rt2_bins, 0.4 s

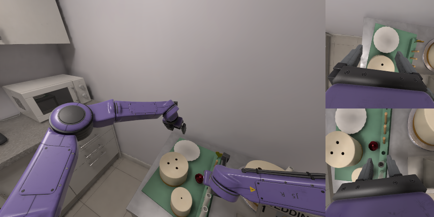R 472 -93 188, 50 -2 -87, -3 -100 0, 40. L 668 118 275, 49 -10 -87, -20 -98 0, 94. Base. Camera 136 28 720, 82 27 -50, 31 -95 0

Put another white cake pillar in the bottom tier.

0 128 127 102 128 128 128 147 128 128 128 128 128 128 0 128 128 128
